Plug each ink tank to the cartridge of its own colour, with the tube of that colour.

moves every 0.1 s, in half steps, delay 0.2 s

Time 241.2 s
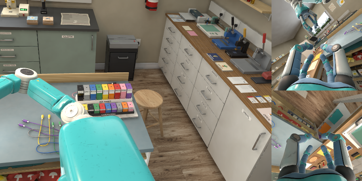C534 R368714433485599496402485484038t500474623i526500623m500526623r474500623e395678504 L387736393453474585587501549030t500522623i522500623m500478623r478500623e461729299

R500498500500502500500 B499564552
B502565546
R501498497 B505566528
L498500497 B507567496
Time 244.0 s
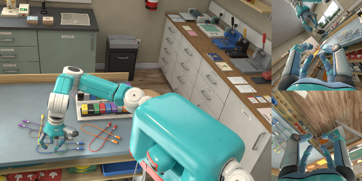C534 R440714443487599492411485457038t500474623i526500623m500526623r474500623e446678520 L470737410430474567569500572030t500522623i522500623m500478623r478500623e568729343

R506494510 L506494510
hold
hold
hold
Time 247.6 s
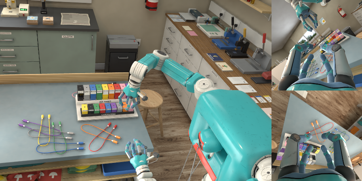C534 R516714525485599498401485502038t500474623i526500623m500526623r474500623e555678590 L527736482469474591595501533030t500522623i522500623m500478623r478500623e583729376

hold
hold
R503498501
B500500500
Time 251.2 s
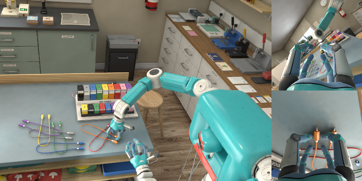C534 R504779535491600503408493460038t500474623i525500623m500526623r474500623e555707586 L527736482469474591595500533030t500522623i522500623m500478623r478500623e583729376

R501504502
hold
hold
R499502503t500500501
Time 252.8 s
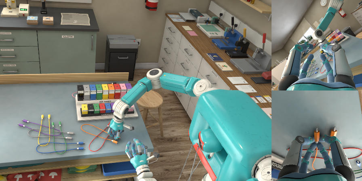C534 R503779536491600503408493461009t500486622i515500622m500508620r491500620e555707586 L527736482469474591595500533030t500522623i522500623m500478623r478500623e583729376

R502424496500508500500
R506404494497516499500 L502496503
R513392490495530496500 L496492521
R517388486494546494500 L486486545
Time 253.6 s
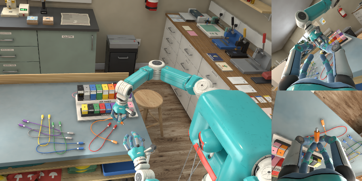C534 R507741532497600503400496505009t500486622i515500622m500508620r491500620e553692588 L522732497469474591595500532030t500522623i522500623m500478623r478500623e578727391

R514414504527550515500e480440477 L480478566500500500500
R511434499525538516500e484440477 L488486544
R512466484515522510500e484458477 L495490524
R512496477e489476481
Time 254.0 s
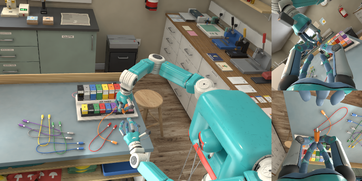C534 R509722532492597522410483540009t500486622i515500622m500508620r492500620e550679584 L517728512469474591595500532030t500522623i522500623m500478623r478500623e575722407

R506502483
R504500495502500499500
R502496499500500500500
R503498501
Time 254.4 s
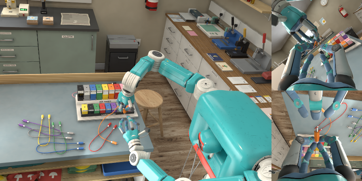C534 R511722529491596525411481542009t500486622i515500622m500508620r492500620e548676581 L516728513469474591595500532030t500522623i522500623m500478623r478500623e575723408

hold
hold
hold
hold
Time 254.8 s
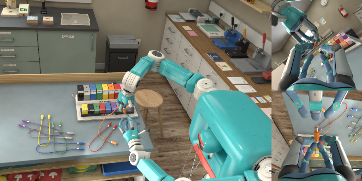C534 R511722529491597525411481542009t500486622i515500622m500508620r492500620e548676581 L516728513469474591595500532030t500522623i522500623m500478623r478500623e575723408

hold
hold
R510500481505500502500e488492484 L502498499
R517504461509500504500e479482466 L499498498500502500500
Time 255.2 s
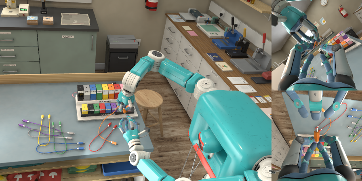C534 R511722529491596525412481543009t500486622i515500622m500508620r492500620e548676581 L516728513469474591595500532030t500522623i522500623m500478623r478500623e575723408

R516506456e479482463
R514506464e486484471
R511504475
R508500486 Lt500496500i496500500m500504500r504500500
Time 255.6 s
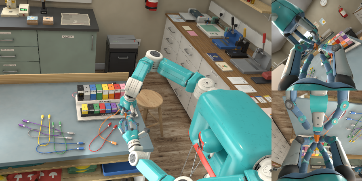C534 R514724521490595529412478542009t500486622i515500622m500508620r492500620e544672575 L516728512470474592595500531030t500522623i522500623m500478623r478500623e575722409

Lt500495500i495500500m500505500r505500500
R502498499 Lt500495500i495500500m500505500r505500500
Lt500495500i494500500m500506500r506500500
Lt500495500i494500500m500505500r506500500
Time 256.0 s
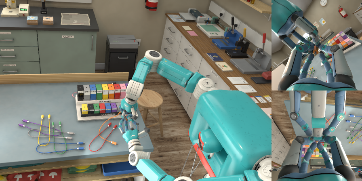C534 R515724519490595529412478542009t500486622i515500622m500508620r492500620e543672573 L516728513470474592595500531022t500518623i518500623m500482623r482500623e575722408

Lt500495500i499500500m500506500r506500500
Lt500495500i500500499m500506499r506500499
Lt500499500m500506500r506500500
Lt500501500m500506500r506500500
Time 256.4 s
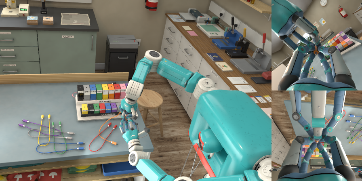C534 R514724519490595529412478542009t500486622i514500622m500508620r492500620e543672573 L516728513470474592595500531011t500512624i516500624m500488623r489500623e575722408

Lm500500499r505500500
Lt500496499i496500499m500504498r503500498
Lt500491496i490500496m500510495r508500495
Lt500489495i486500494m500514493r511500493
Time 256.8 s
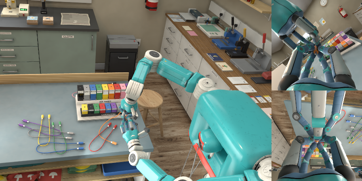C534 R515724519490595528412478542009t500486622i514500622m500508620r492500620e543672573 L516728513470474592595500531009t500513624i517500624m500490624r492500624e575722408

Lt500491495r511500493
Rt500509496 Lt500491495
Rt500506498i490500496m500496498r504500498 Li487500494
Rt500499500i499500499m500505501r495500501 Lt500490495i487500493r511500493
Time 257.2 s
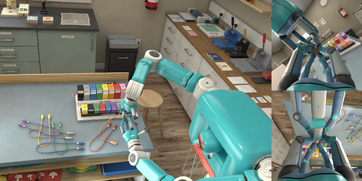C534 R515724519490595528412478542009t500486622i514500622m500508620r492500620e543672573 L516728513470474592595500531007t500512623i516500623m500491623r493500623e575722408

Rt500495501i505500501m500511503r489500503 Lm500513492
Rt500495501i505500501m500512503r489500503 Li486500493r512500493
Rt500495501i505500501m500508503 Lm501514492
R503496501497500499500t500494500i505500500m500506501r494500501 L503496501t500489494m501514492
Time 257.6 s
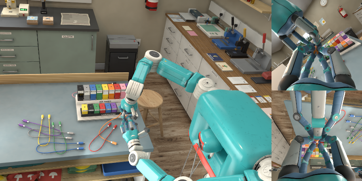C534 R514724519490595528412478542023t500482623i519500623m500518622r482500622e543672573 L516728513470474592595500531007t500512623i515500623m500491623r493500623e575722408

R500496504485500495500t500493500i504500500m500504500r495500500 Li486500492m501514492
R498498508469500490500t500493500m500503500r497500500 Li485501492m501514492r513501493
R497498515449500483500 Lr513501492
R496498518434500478500t500499500 Li485501492m501515492r513501492
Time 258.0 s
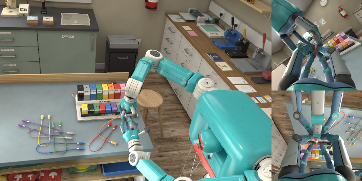C534 R514724520494598517411487544034t500475623i523500623m500522623r478500623e546673578 L516728512470474592595500531007t500512623i515500623m500492623r493500623e575722408

R495498519429500476500t500502500 Lt500488494i484501492r513501492
R494500517429500476500t500503500 Li484501492m501515491r514501492
R496500514429500476500 Lt500488493i484501491m501516490r514501491
R498502508427500477500 Li483501491m501516490r514501491
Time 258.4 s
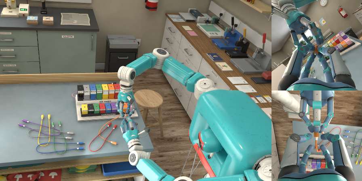C534 R513725523513591461413529539034t500476623i523500623m500523623r477500623e558677592 L516728513470474592595500531007t500512623i515500623m500492623r493500623e575722408

R501504502427500477500t500501500
R503506498429498476500e510552510
R503508494432498477500e505570502 Li483501491m501516491r514501492
R502508492438500480500e507590496 Li483501491m501516491r514501492
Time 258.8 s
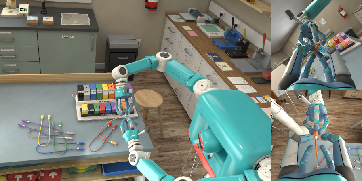C534 R513725522525560424419556518033t500477623i523500623m500523623r477500623e563687598 L516728513470474592595500531006t500512623i515500623m500492623r494500623e575722408

R506506487454500485500e507582492 Li483501491m501516491r514501492
R511506482472500491500t500504500i496500500m500496500r503500500e506564490 Li483501491m501516490r514501491
R508502486i495500500m500495500r504500500e503534494 Li483501491m501516490r514501491
R504500495497500499500t500505500i495500500m500495500r504500500 Li483501490m502516490r514501491
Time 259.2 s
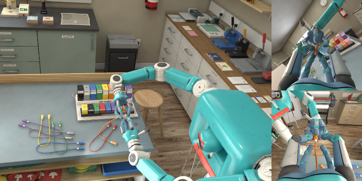C534 R514726519530527409427568496031t500478623i523500623m500522623r478500623e565703596 L516728513470474592595500531007t500512623i515500623m500492623r494500623e575721409

Rt500505500i495500500m500495500r504500500 Li483501491m502516491r514501492
Rt500505500i495500500m500495500r504500500 Li483501491m502516491r513501492
Rt500505500i495500500m500495500r504500500 Li483501491m502516491r513501492
Rt500499500i495500500m500495500r505500500 Li483501491m502516490r514501491
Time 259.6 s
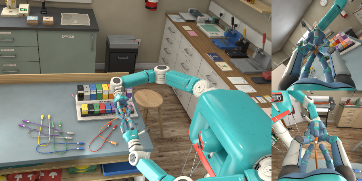C534 R514727519530525408427568495019t500484623i517500623m500516623r482500623e565705596 L516728513470474592595500531007t500512623i515500623m500492623r494500623e575721409

Rt500499500i495500500m500494500r505500500 Li483501491m502516490r514501491
Ri495500500m500494500r505500500 Li483502490m502516490r514502491
Ri494500500m500494500r505500500 Li483502491m502516491r513502492
Ri499500500m500494500r505500500 Li483502491m502515491r513502492
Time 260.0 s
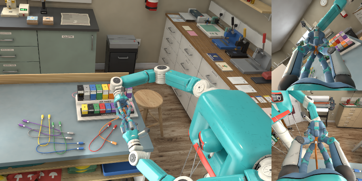C534 R514727519530526408427568495013t500484623i512500624m500510624r488500623e565705596 L516728513470474592595500531006t500512623i515500623m500492623r494500623e575721409

Rt500501500i497500499m500497499r501500500 Li483502491m502515491r513502492
Rt500506497i491500495m500492495r507500496 Li483502491m502515491r513502492
Rt500510496i485500492m500488492r512500493 Li483502491m502515491r513502492
Rt500509496i485500492r512500493 Li483502491m502515491r513502492
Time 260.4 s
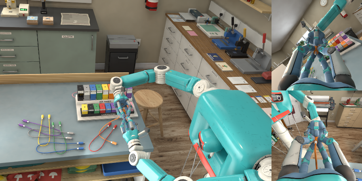C534 R514727519530526408427568495010t500484623i511500624m500507624r490500623e565705596 L516728513470474592595500531007t500512623i515500623m500492623r494500623e575721408

Li483502491m502515491r513502492
Ri487500493 Li483502491m502515491r513502492
Li483502491m502515491r513502492
Li483502491m502515491r513502492
